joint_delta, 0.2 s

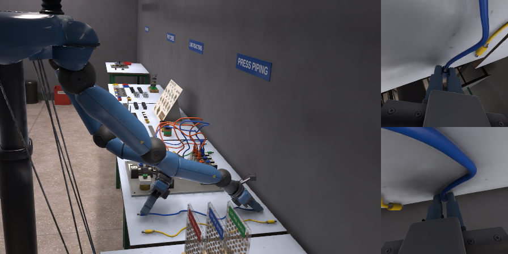R joints 3 38 33 -15 -21 -160, 787 -273 819, 76 -14 -64, 18 98 1, 12. L joints -41 26 60 41 -102 24, 323 -185 834, -62 -31 -72, -16 -85 50, 12. Torso joints 701. Base. Camera -69 -1362 1559, 41 86 -29, 91 -41 7

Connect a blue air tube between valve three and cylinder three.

R500495514506491493488 L501501501499499499488 B500500500
